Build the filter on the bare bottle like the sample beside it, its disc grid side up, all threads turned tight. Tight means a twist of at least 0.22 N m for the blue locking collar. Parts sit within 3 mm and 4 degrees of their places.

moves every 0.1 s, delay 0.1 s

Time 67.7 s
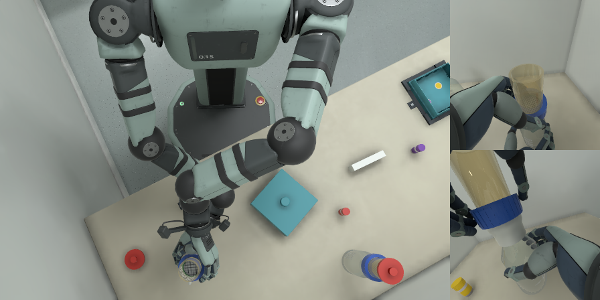C577 R484759230512535407401500487063t514502604i519577606m504578605r490578602e456720306 L486736231456576452426500567066t513500604i518422605m503421605r489420602e536666296

R500499501499498500500 L500499500500504500500t500499500i500501500m501500500r500505500
R498499500499485500500 L501499500500516500500t500488501i500506501m500502500r500506500
R496499499499471500500 L501499499500529500500t500477499i500512501m500505500
R495498497499461500500 L502500498500537500500t501474498i500515500m500507500
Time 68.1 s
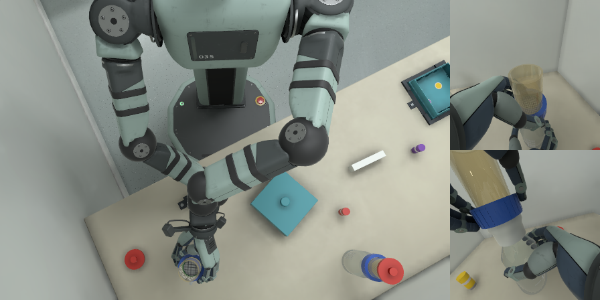C577 R484759230525535410404500473063t514502604i519577605m504578605r490578602e451720306 L485736231449576460439500579061t513497605i518424605m503422605r489426602e541663295

R496497497499458499500 L502499498499539500500t501473496i499516499m500508499r500504500
R498497500500466498500 L501498499499532500500i499517499
R499498501500476499500 L501498500499523500500t500475497
R500498500500481499500 L501498500500517500500t499477498i500514500m501506500
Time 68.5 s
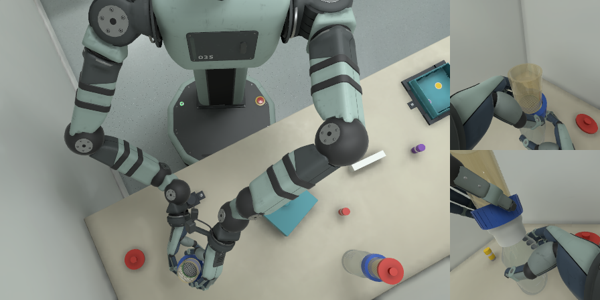C577 R483759230566535434429500429063t513502604i518578605m503578605r489578602e420714309 L485737231436576489483500599059t514495605i517424605m503423605r489427602e557657294

R500498499500483500500t499522499r501496500 L501499500500515500500t499480499i500512500m501505500
R500499499499484500500 L501499500499515500500t499482499i500510500m501504500
R499499499499482500500 L501499499499517500500t499484499r501502500
R499499497500473500500e491487497 L499499498500526500500t499482499
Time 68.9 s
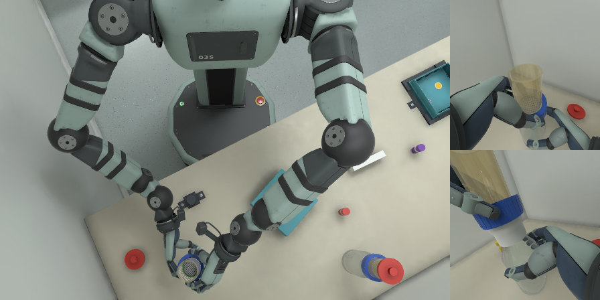C577 R484759230581535453450500414063t513502604i518578605m503578605r490578602e412708309 L485737231436577504507500600060t513496605i517424605m503423605r489427602e560658294

R500499496500464500500 L499499497500535500500t499481499i500511500
R500500497500466500500e510487486 L499499498499533500500
R501499499500472500500 L500499500499527500500
R502499500500476500500 L500499501499523500500
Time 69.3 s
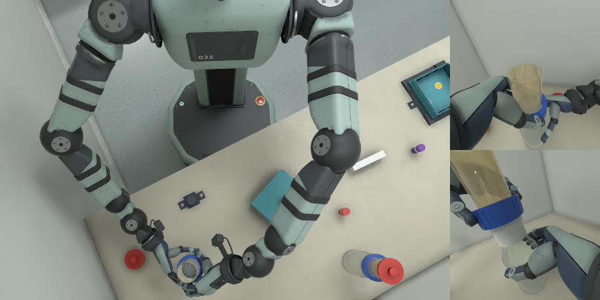C577 R483759229594535494494500400063t513502604i518577605m503578605r490578602e411702306 L485737230445577532550500586060t513496605i517424605m503423605r490427602e557668293

R502499501500484500500 L500499502500515500500
hold
L501499503
hold
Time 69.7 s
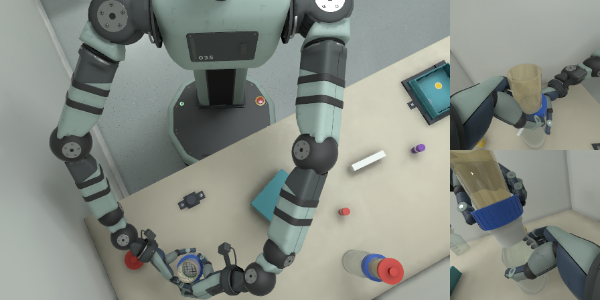C577 R483759229593535512512500401063t512502604i518577605m503578605r490578602e417702303 L485737230451577542565500576060t514496605i517425605m503423605r490427602e550679294

Lt498484499i500509500m500503500r500502500
L501499502499499501500t499493500i500504500m500501500r500501500
R501499502500502500500t501523499i499487501m500493500r500495501 L501499502499498501500t500501500i500499500m500499500r500499500
L501499503500497500500
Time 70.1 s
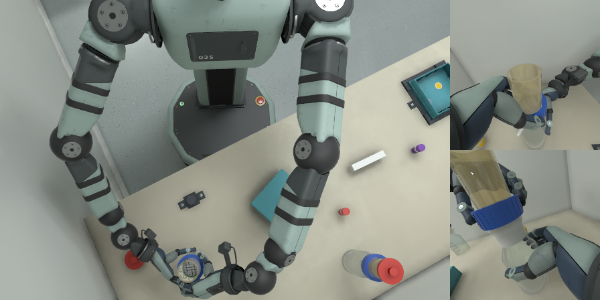C577 R484759229593535511512500401063t512502604i518577605m503578605r490578602e417702303 L485737230451577541564500576061t514497605i517424605m503423605r489427602e551679293

R500499502500502500500 L501499503500497500500i500499500m500499500
R500499502500503500500t501526498i499485500m500492500r500496500 L501499502500497500500t500500501i500499500m500498500r500498500
R501499502500505500500t501528497i499484499 L501499502500496500500t500501500i500497500m500497500r500497500
R501499502500513500500 L501499503500487501500t500505500i500494500m500494500r500492500e518484498
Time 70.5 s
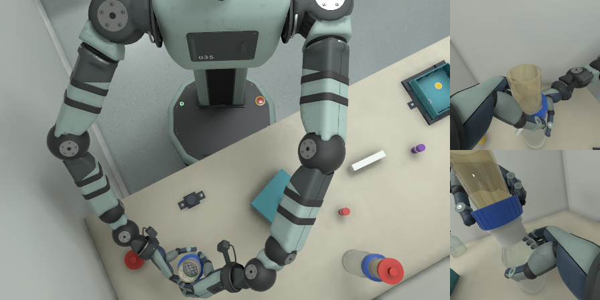C577 R484759229593535507508500400063t513502604i518577606m503578606r489577603e416702303 L485737230449577539561500579065t513500605i518423605m503421605r489425602e552676293

R501499504500523500500 L501499504500477501500t500506500r500491500
R501498505500529500500t501526497i499485500e488507512 L502498505500472500500i500497500m500497500
R502498506500535500500t501523498i499487500m501493499 L503498505500465500500t500501500i500499500
R502498505500540500500t501521499i499488501m501494500 L502499505500459500500
